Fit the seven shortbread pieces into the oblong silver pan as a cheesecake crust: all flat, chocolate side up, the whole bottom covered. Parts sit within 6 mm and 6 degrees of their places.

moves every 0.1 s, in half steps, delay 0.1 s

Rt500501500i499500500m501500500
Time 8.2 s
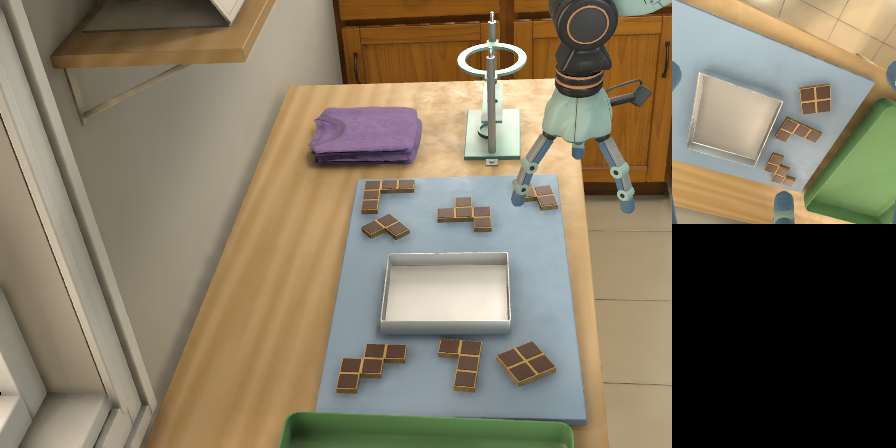C536 R562684509500600500472500404142t500418647i571541647m429541647e643589505

R500502500500512500500t500512500i490494500m510494500
R500508500500528500500
R500512500500542500500t500511499i491495499m509495499
R500512500500550500500t500507499i491495499m509495499
R500512500500550500500t500506500i490495500m510495500
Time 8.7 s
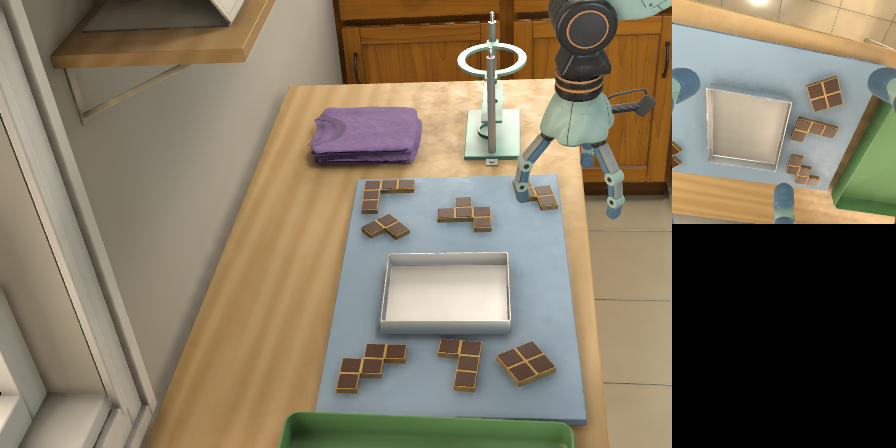C536 R562686509500600500450500413122t500431647i560535647m440535647e642589505

R500512500500546500500t500505500i490494500m510494500
R500508500501532502500t500506500i489494500m511494500
Rt500507500i490494500m510494500
R500500500500502500500t500508500i490494500m510494500
Rt500508500i490494500m510494500
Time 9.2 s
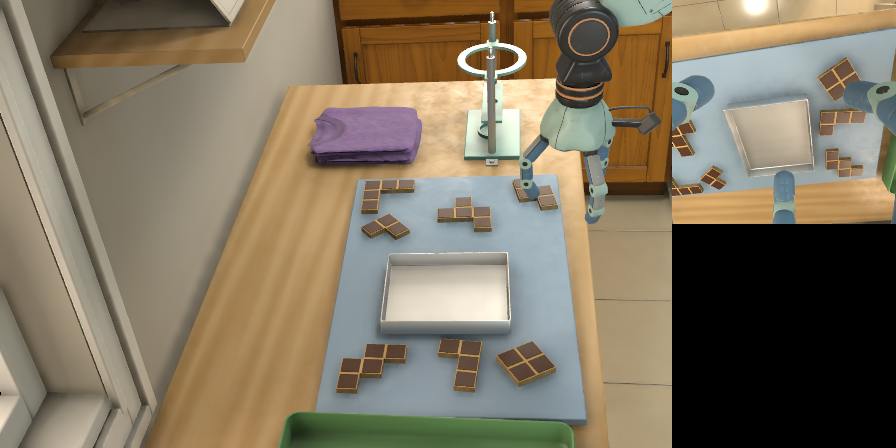C536 R562688509500600500428500431092t500441646i545526647m455526647e641589505

R500500500t500508500i490494500m510494500
Rt500509500i490494500m510494500
Rt500509500i496497500m504497500 B507499500
Rt500512500i496497500m504497500 B521497500
Rt500512500i497498500m503498500 B537494500
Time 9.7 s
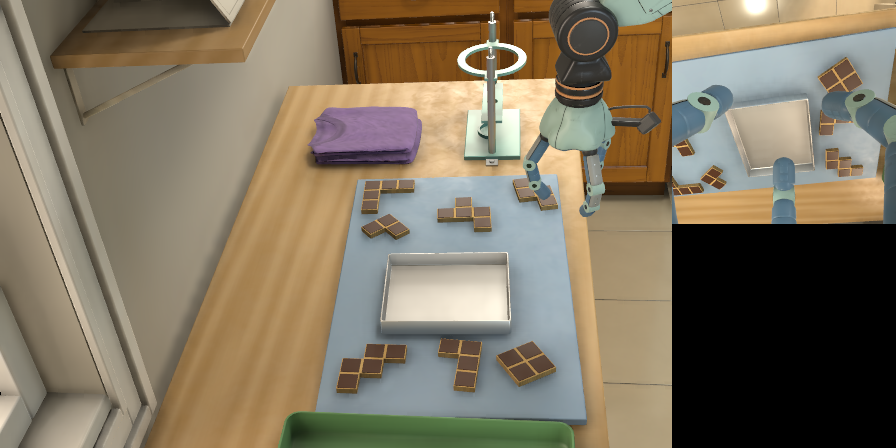C536 R561688509500600500428500431065t500454647i533519647m467519647e640590506

Rt500502500 B546492500
Rt500507498i487493496m513493496 B544493500
Rt500502500i498499500m502499500 B534495500
Rt500511498i490494497m510494497 B518497500
Rt500502501i505503502m495503502
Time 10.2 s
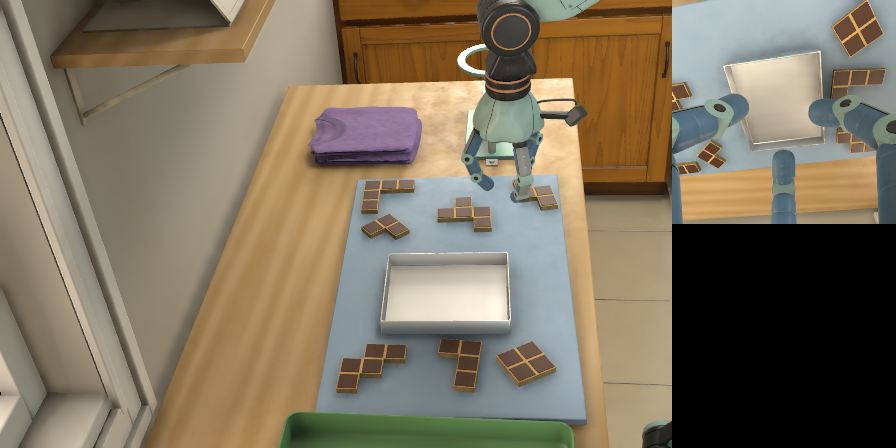C536 R540688519500600500428500431046t500464646i525514645m475514645e621589515

hold
hold
hold
hold
hold
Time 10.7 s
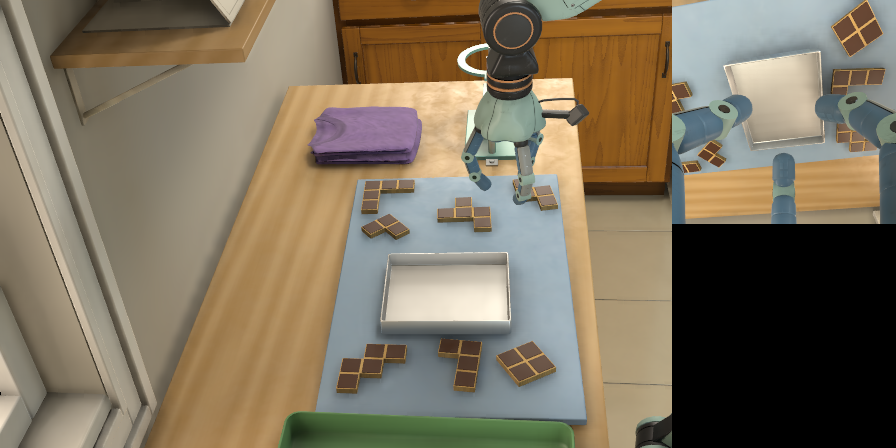C536 R541688519500600500428500431051t500466647i529517647m471517647e621590515

hold
R493512516500508500500
R481526535500518500500
R471540554500530500500
R466550567500536500500
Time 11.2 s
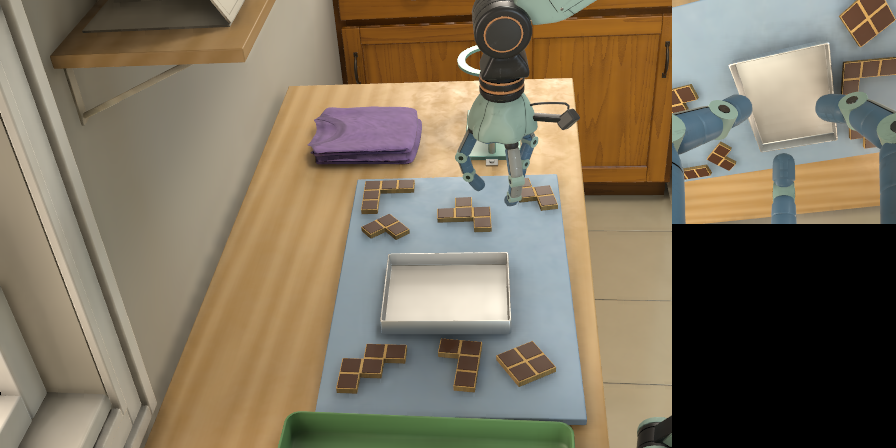C536 R539692524500600500422500437051t500466647i529517647m471517647e617590516

R461556577500542500500
R459558582501544502500
R457558587503546501500
R457554587503548501500
R455554588501548502500
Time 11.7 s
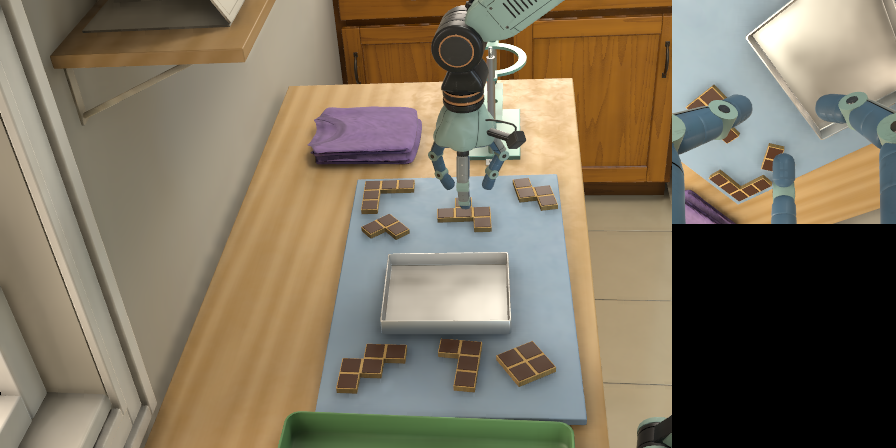C536 R528707545501600500404501473051t500466647i529517647m471517647e599596522

R455552588501548502500
R455550588503548501500
R454548591503550501500
R454544591503550501500
R454542593501550502500
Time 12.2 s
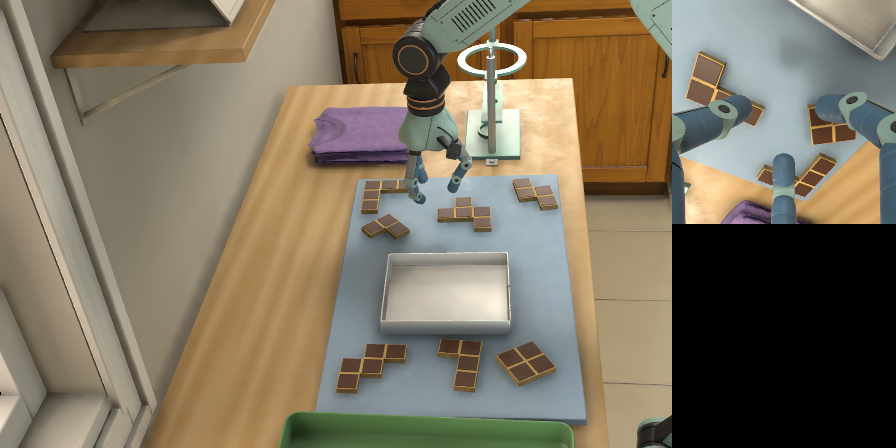C536 R515721569501600499402501519051t500466647i529517647m471517647e581608535

R454540593501550502500
R453538595503550501500
R451536596503552501500
R450532594501552502500
R456528586501546502500
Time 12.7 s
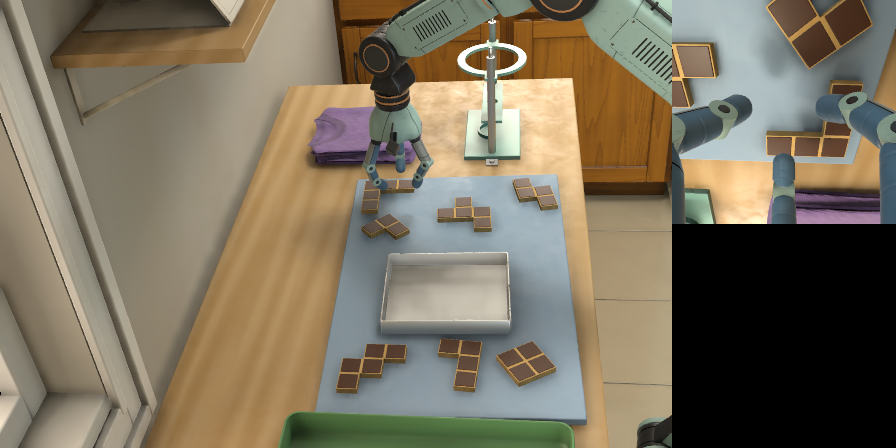C536 R503731595501600499422501562051t500466647i529517647m471517647e568626551

R462522575503540501500
R470516556503532501500
R480510538503522501500
R491504521
R496500506501502502500
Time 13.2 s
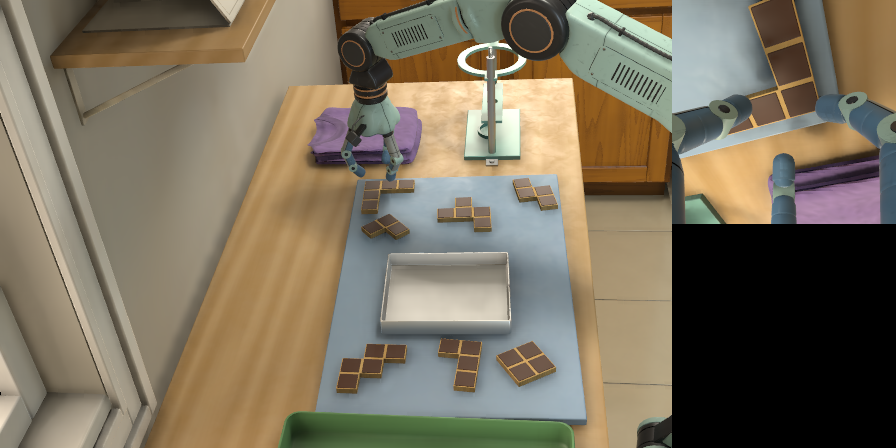C536 R495736610501600500443500582051t500466647i529517647m471517647e561646561

hold
R500500500
R500502500
R494512496
R488524492
R486532492
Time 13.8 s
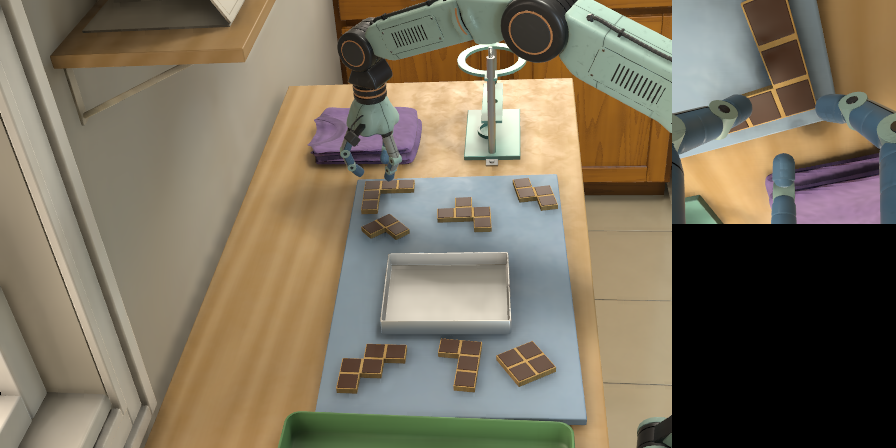C536 R494737610500600500443500582051t500466647i529517647m471517647e560648562

R490532495
R495528498
R497520499
hold
hold
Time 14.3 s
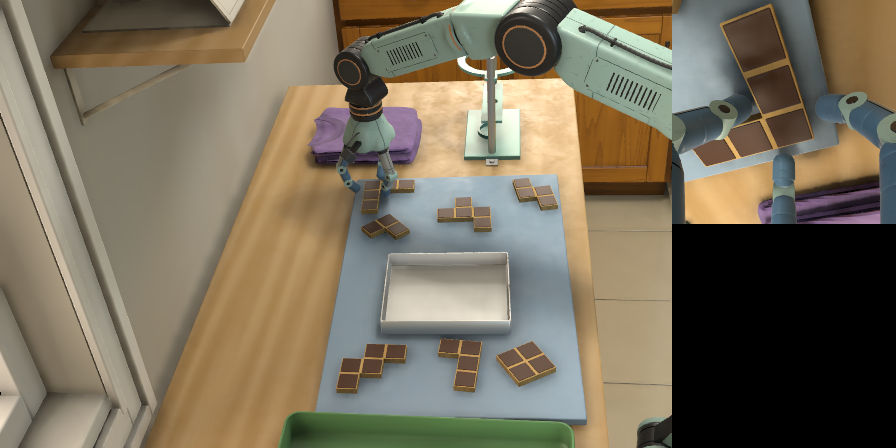C536 R492744609500600500443500582051t500466647i529517647m471517647e559652562

Rt500506500i494497500m506497500
Rt500512500i489494500m511494500
Rt500512500i489494500m511494500
Rt500512500i489493500m511493500
Rt500502499i497498498m503498498
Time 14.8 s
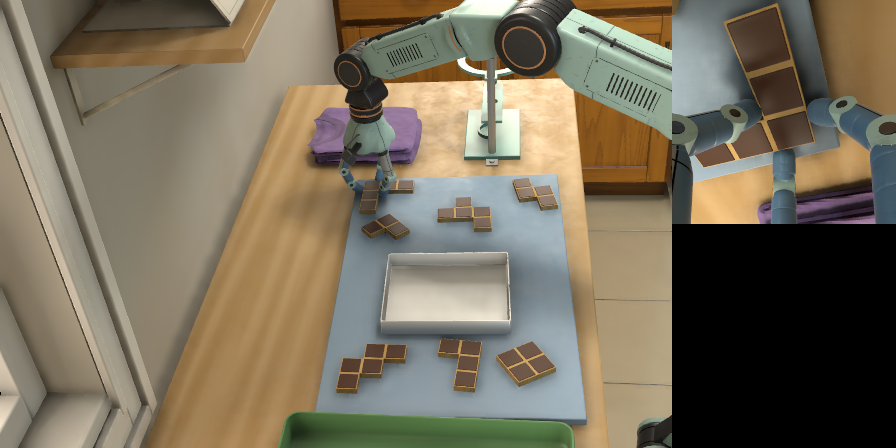C536 R492744609500600500443500582036t500474647i523513648m477513648e559652562

Rt500505497i492495496m507495496
R500504500t500508495i488493493m512493493
Rt500510496i488492494
Rt500509496
R500494500i489493495
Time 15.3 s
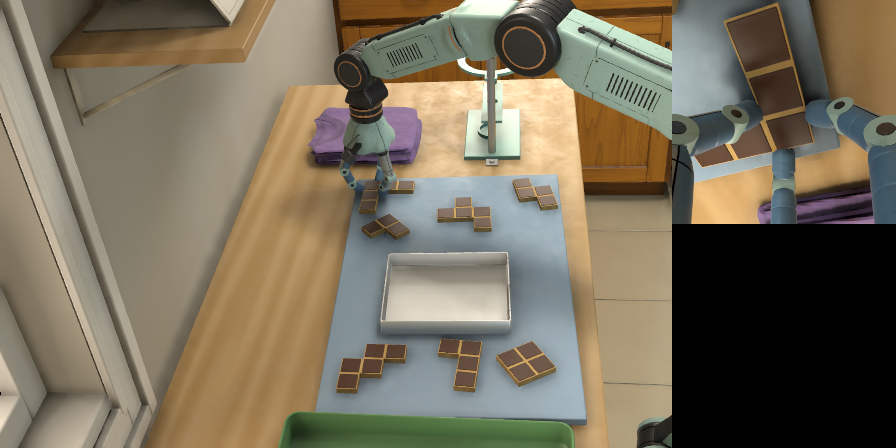C536 R492744609500600500443500582034t500475647i522513647m478512647e559652562

R500486500
R500476500
R502470499
R500466500
R500468500
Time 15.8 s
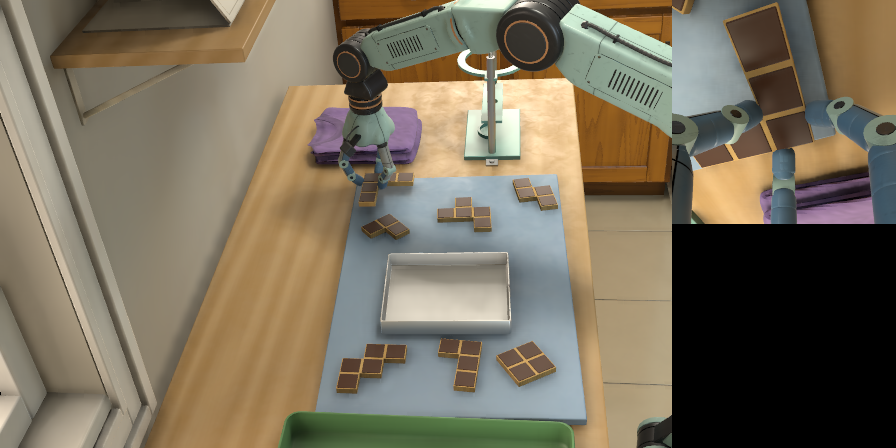C536 R492739609500600500443500582034t500475646i522513647m478512647e559650561

R500482500
R500494500
hold
hold
R503496480500488500500
R506492455500476500500
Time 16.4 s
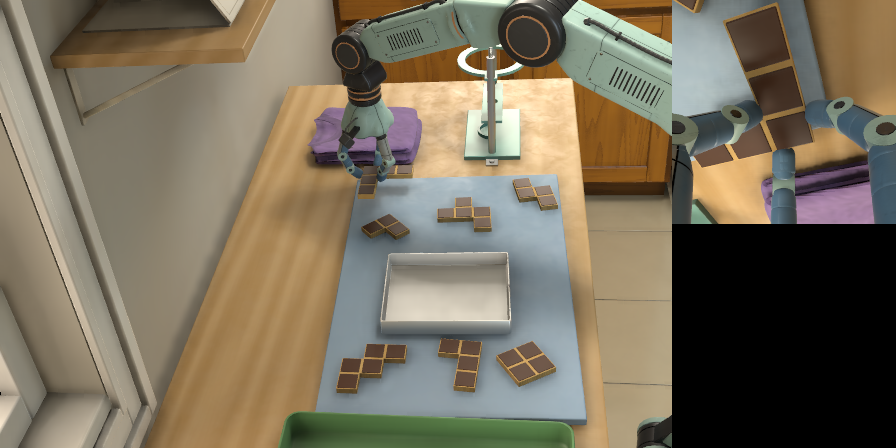C536 R492736609500600500443500582034t500475646i522513647m478512647e560648561

R509486430500464500500
R511484412499454498500
R513482401499448498500
R515484394500446500500
R514490392500444500500
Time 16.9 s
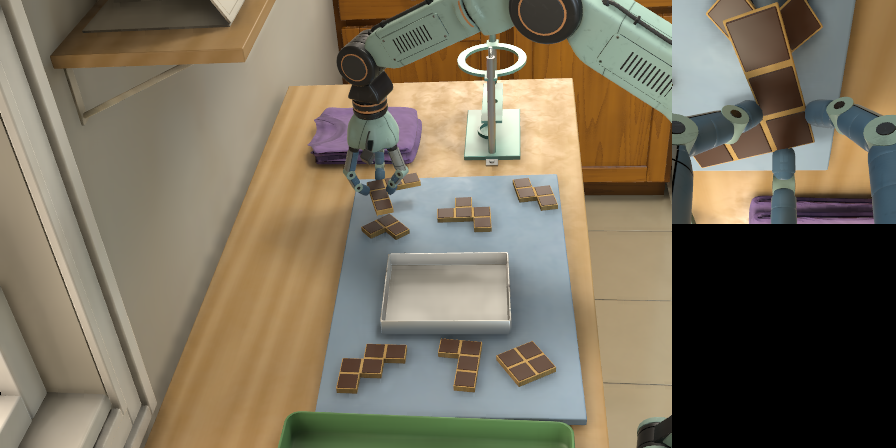C536 R495732587500600500415500553034t500475646i522513647m478512647e564629547

R516494391499442498500
R514498392497444499500
R514500392497444499500
R514500392499444498500
R516500391499444498500
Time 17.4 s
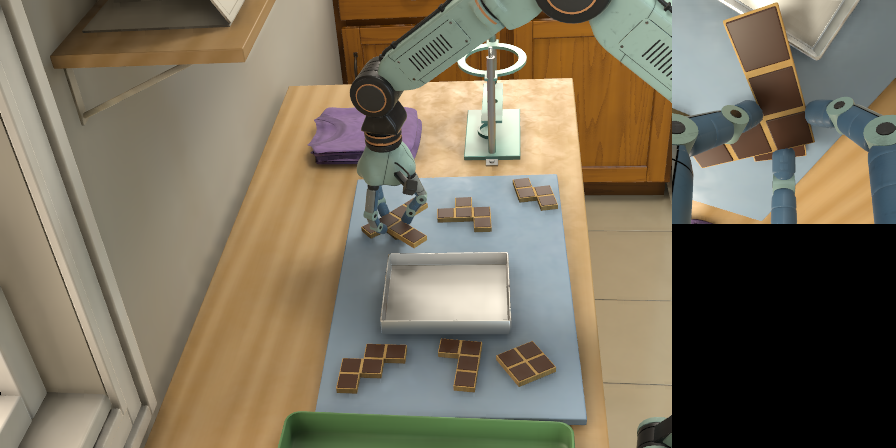C536 R499731557500600500400500502034t500475646i522513647m478512647e567618533

R515500389497444499500i489492495m511494495
R515502394497444499500
R513510405498450501500
R510518419498458501500
R507522440499468498500
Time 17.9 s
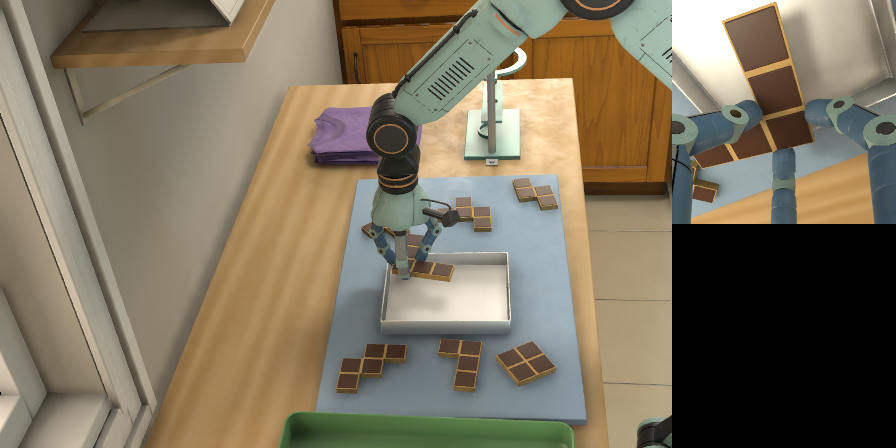C536 R503732532500600500410500457034t500474646i522512647m479512647e569614523

R506518459499480498500
R503510480498490501500
hold
hold
hold
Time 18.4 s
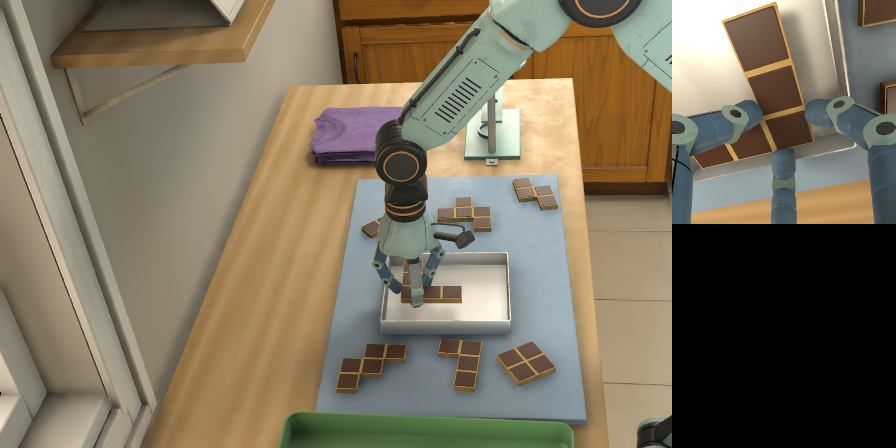C536 R504736522500600499419500442034t500474646i522512647m479512646e568614519

R510500503501502497500
R517500506
R515500505t500509497m510493496
hold
hold
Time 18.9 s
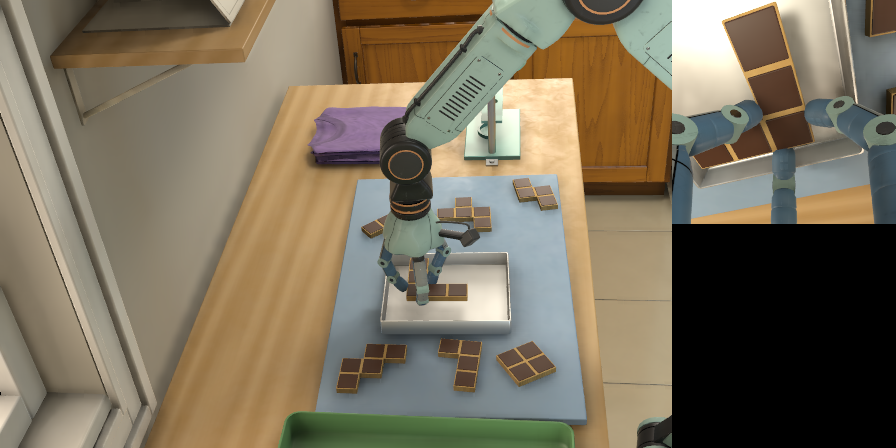C536 R507736523501600500418501443034t500474646i522512647m479512647e569613519

hold
R501510502
R501520502
R500526500
R498526501
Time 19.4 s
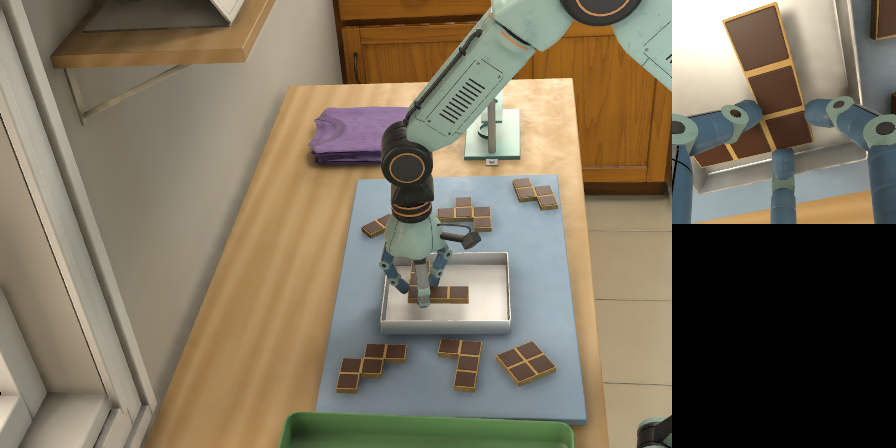C536 R507738523501600500418501443034t500474647i522512647m478512647e568614519

R500524500
R500518500t500507498i492494496m508495497
R500510500t500502499i497498499m503498499
Rt500499500i501501500m499501500
Rt500497500i503502500m497502500
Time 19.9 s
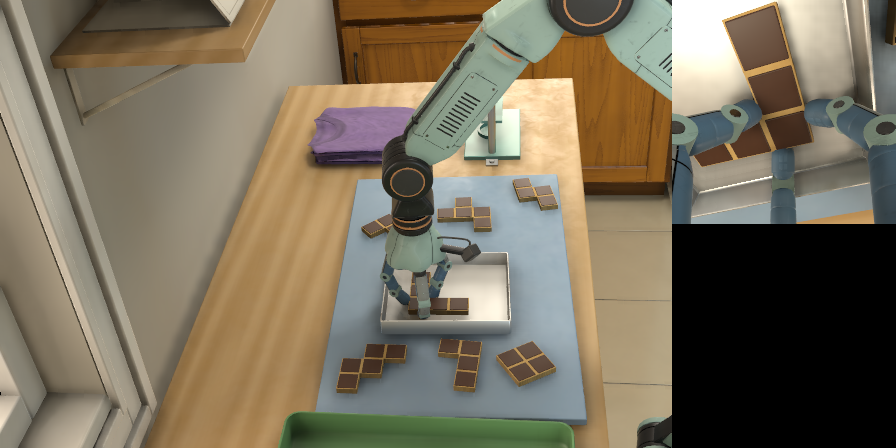C536 R507743523501600500418501443035t500474647i522512647m478512647e565617520

Rt500495500i504502500m496503500
hold
Rt500498500m497502500
Ri502501500
R500498500t500501500m498501500
R500484500
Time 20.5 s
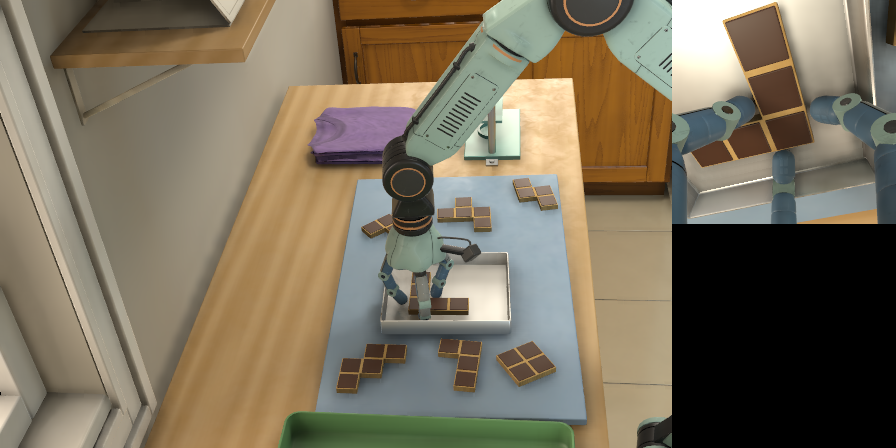C536 R507743523501600500418501443045t500469647i526514647m474515647e565617520

R504470500502494499500t500495500i505504500m494503500
R523472508500476500500t500492500i507505500m493504500
R543486516500456500500
R554494522501440502500
R561498524501434502500
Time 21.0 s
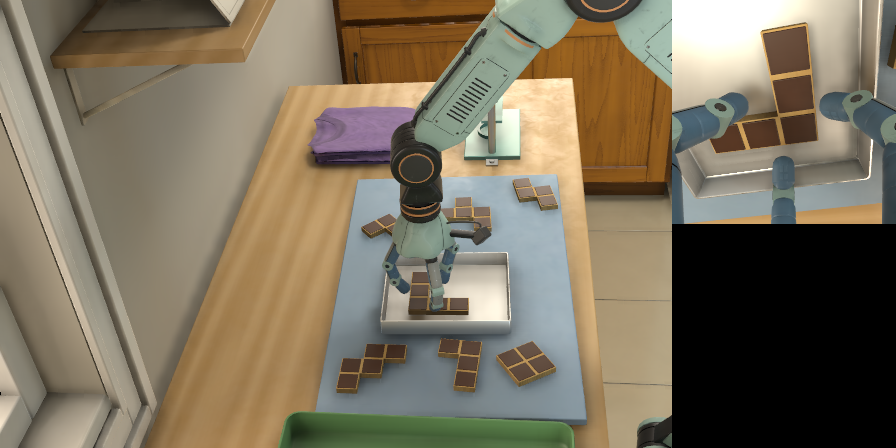C536 R513738525501600500434501425060t500462647i533519647m467519647e572611521

R554506522500442500500
R543514516500454500500
R523522508500474500500
R507526502
R494518496
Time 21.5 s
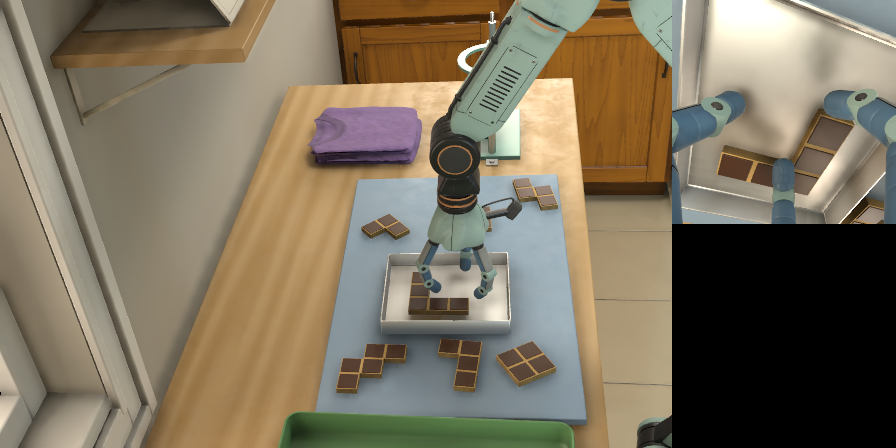C536 R524741530499600500469500405062t500461647i534520647m466519647e576608522

R486506491
R482500486
R479500485
R479500485
R477500485
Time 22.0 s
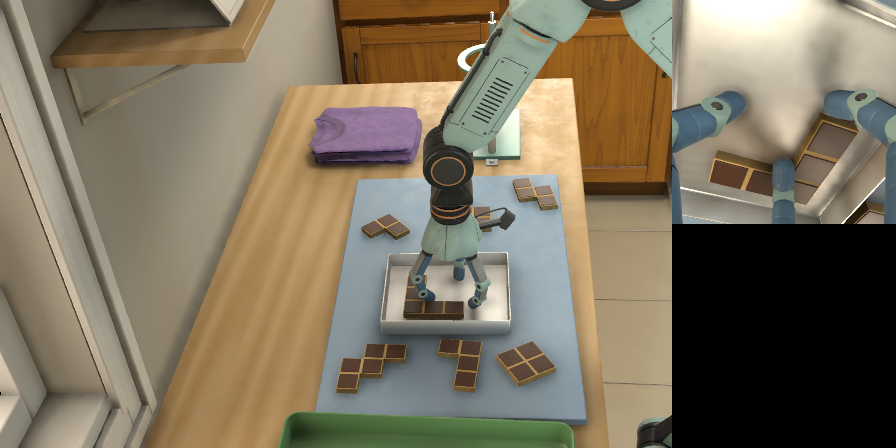C536 R520743527500600500469500405062t500461647i534520647m466519647e572611521

R477500485
R479500485
R482500486
R482500488
R485500489
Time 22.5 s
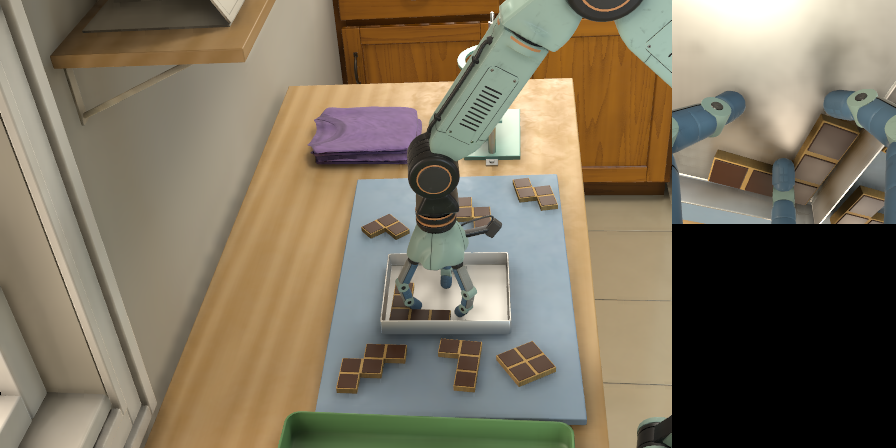C536 R515743523500600500469500405062t500461647i534520647m466519647e570613520

R488500492
R490500495
R492500497
hold
Rm498502501
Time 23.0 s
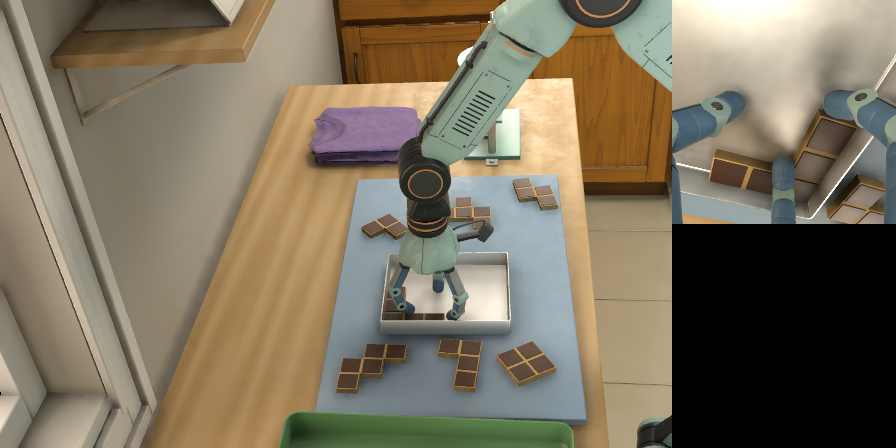C536 R511743521500600500469500405060t500461647i534520647m468518646e568614519

Rm497503501
hold
Rm496504501
R505502502
R511498506m495504501
R508478505m496503500
R503458497t500494500i504502500m495503500
R511448472499498498500t500489500i509505500m492504500
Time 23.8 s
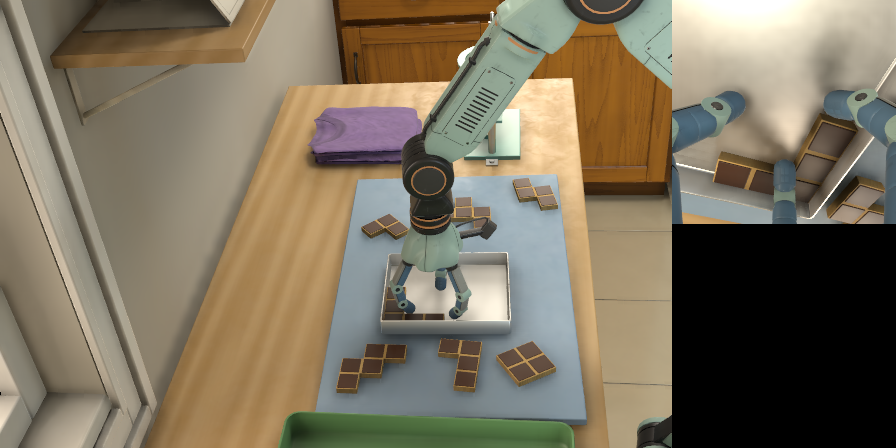C536 R513740522500600500469500405064t500461647i534520647m464521647e572611519

R527452447499494498500m493503500
R549470427500490500500
R565490417500490500500
R571498413500488500500
R571502413499488498500
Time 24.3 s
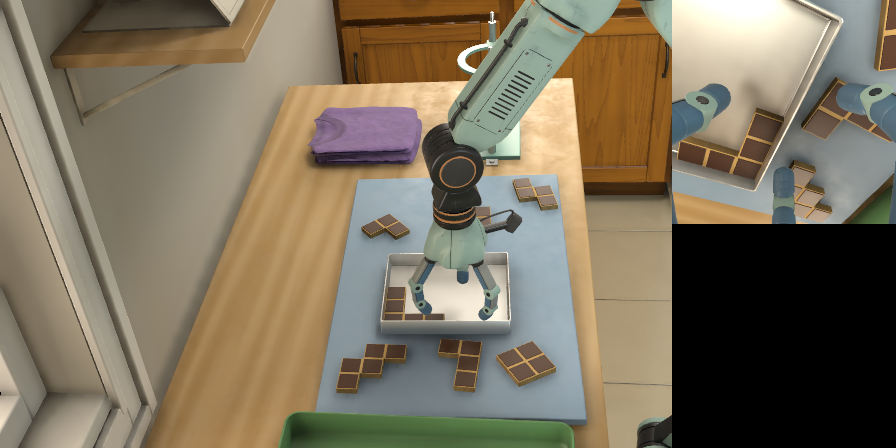C536 R524732505499600501476500403083t500451647i543525647m457525647e583603511

R563508420499490498500
R554516430499492498500
R542518447497494499500
R529518465497494499500
R515510483
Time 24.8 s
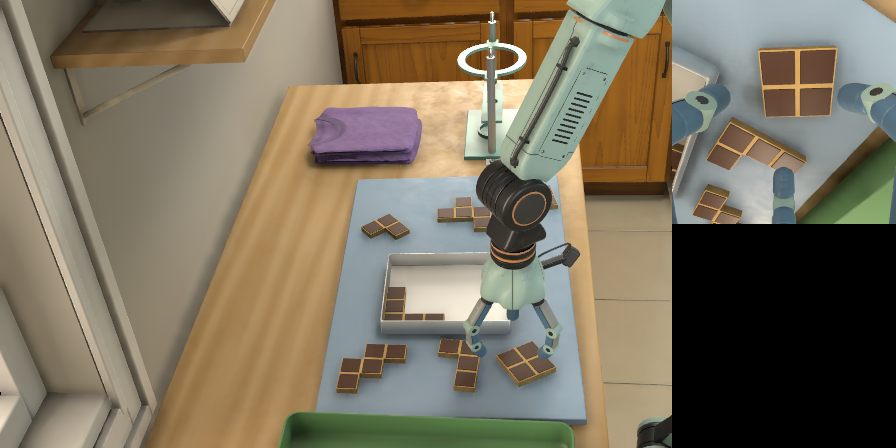C536 R538734487500600501483501401083t500451647i543525647m457525647e586601505

R504502494
hold
hold
R507512506
R515524511500498500500
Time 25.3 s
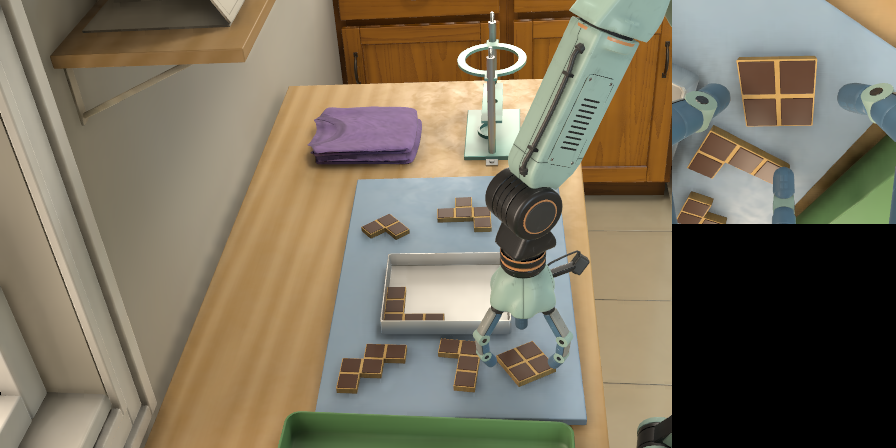C536 R541735485500600500485500401083t500451647i543525647m457525647e586601504

R515530511
R512532508
R508528505
R503520501
R500512500
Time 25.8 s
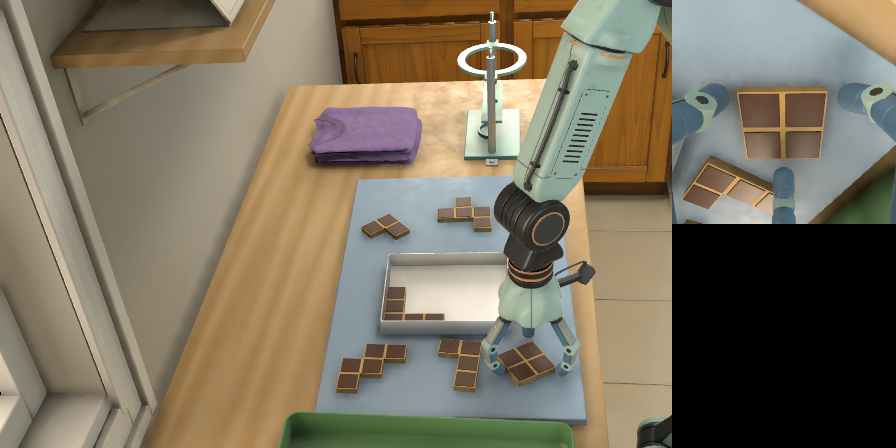C536 R544743487500600500485500401083t500451647i543525647m457525647e582604503

hold
hold
Rt500506500i495497500m505497500
Rt500512500i490494500m510494500
Rt500512500
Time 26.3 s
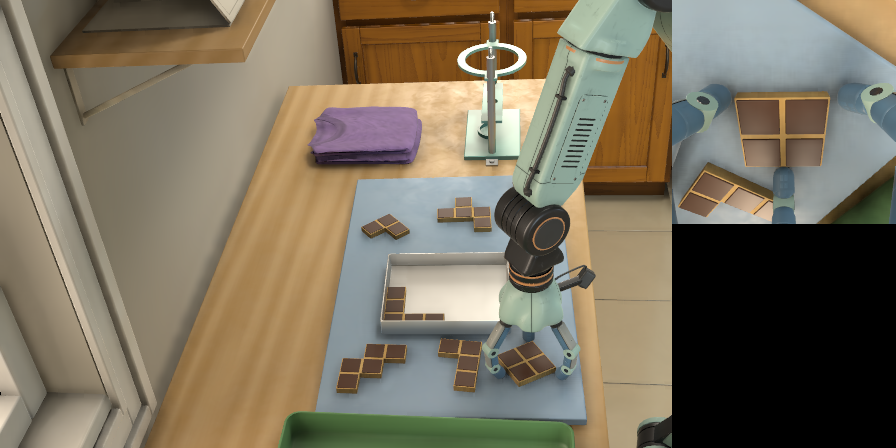C536 R544744487500600500486500401075t500455647i540523647m460523647e581605503

Rt500512500i489494500m511494500
Rt500502499i496498499m503498499
Rt500505498i492495498m508496498
Rt500508497i487492496m512493496
Rt500510498m512493497
R500498500m509494498
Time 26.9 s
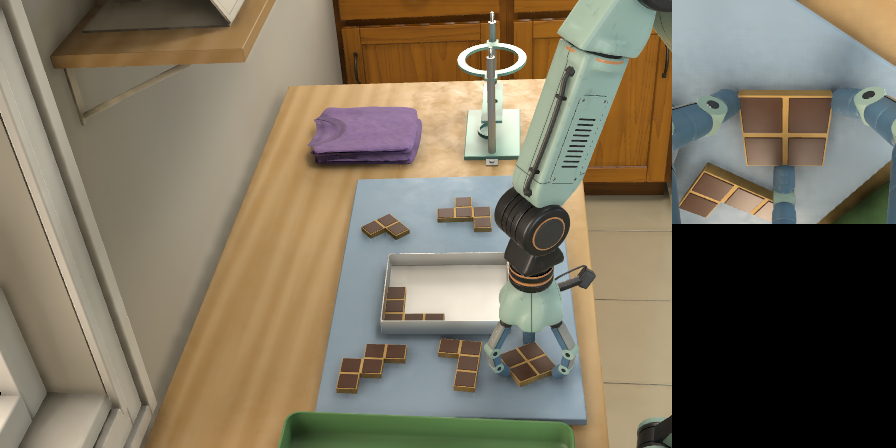C536 R544744487500600500486500401068t500458647i537522647m464521646e581605503

R500492500m509495498
R500486500i489492498
R500478500
R500472500
R500468500
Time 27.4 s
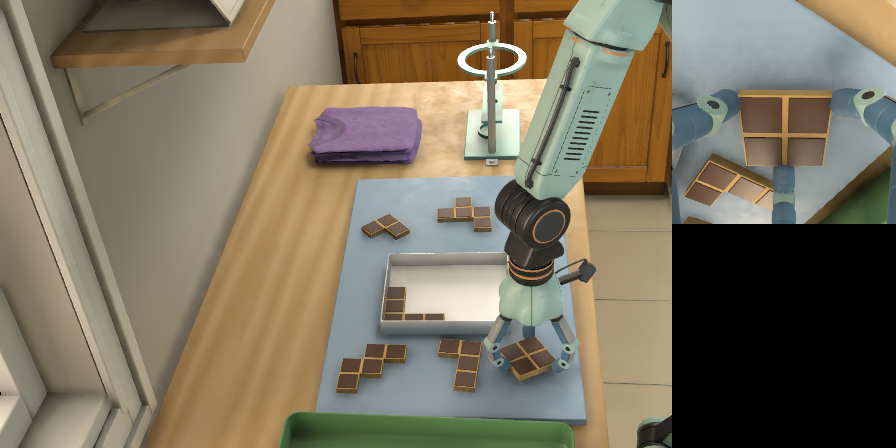C536 R544741487500600500485500401068t500459647i537522647m464521646e583603504

R500468500
R500480500
Ri490491497
hold
hold
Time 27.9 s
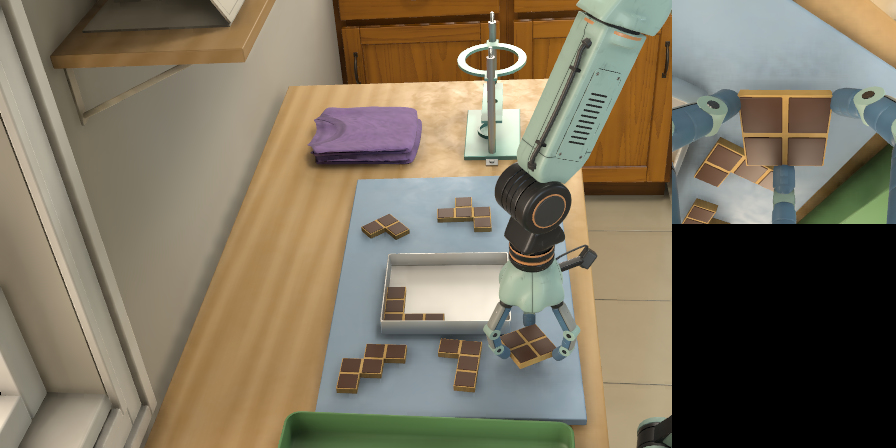C536 R544735487500600500486500401068t500459647i538522646m464521646e588600505

R494496517500506500500
R487490537500514500500
R479488557500524500500
R474488572502530499500
R470492584502536499500
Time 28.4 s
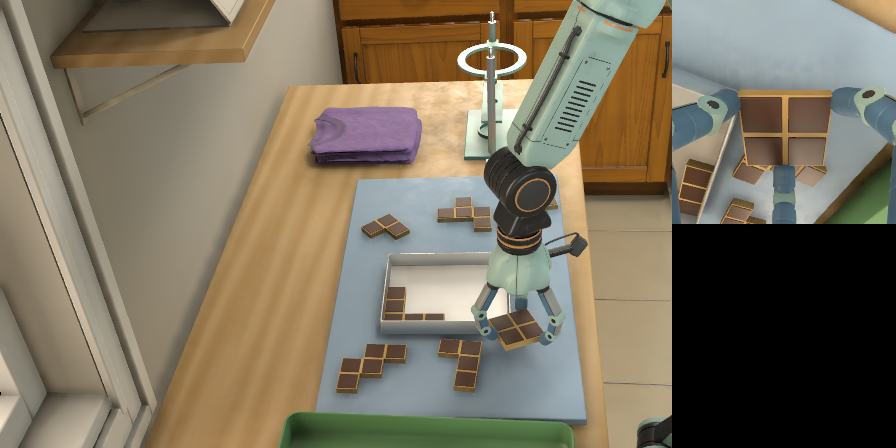C536 R540733497500600500473500404068t500458647i538522646m465521646e589600508

R466498590502538499500
R470506584502536499500
R473512570502530499500
R480514553503524501500t500510498i490490498m508494499
R487514537503516501500
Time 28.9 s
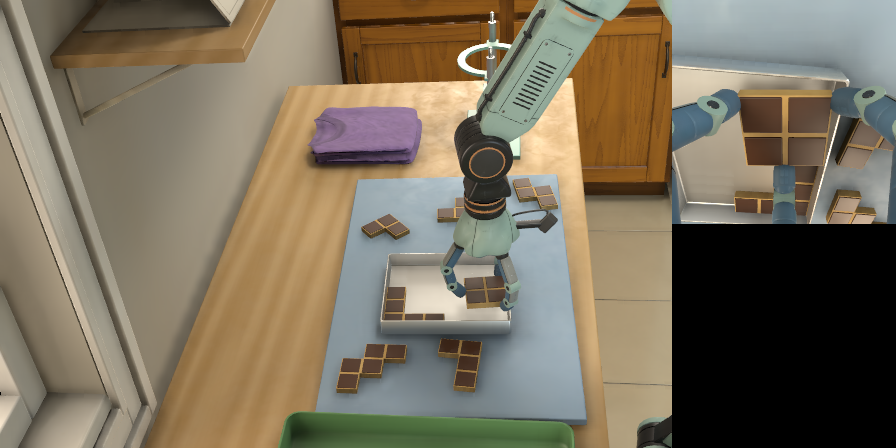C536 R532734518502600500444501417068t500458647i538522646m465521646e585602516

R493508520
R498502505500502500500
hold
hold
R499510498500502500500
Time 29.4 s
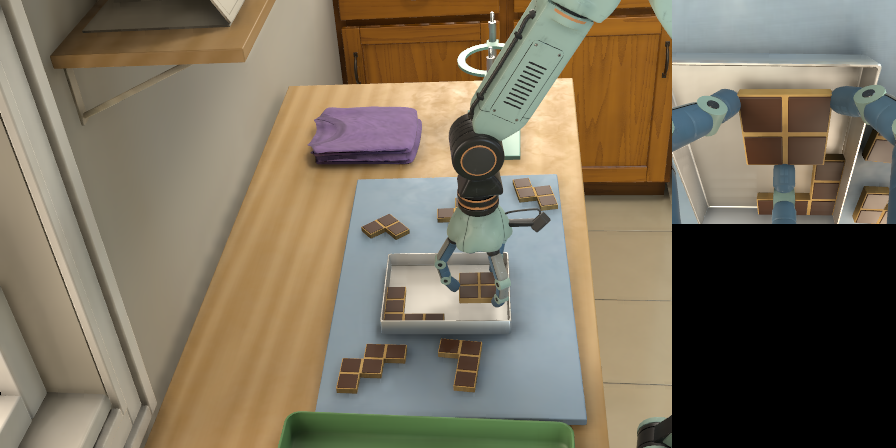C536 R531736521501600500440501420068t500458647i538521646m465521647e582603518

R499520498500504500500
R499526498
R500526500i489491498m506494498
R500522500
R500518500t500507499i491493499m505496499
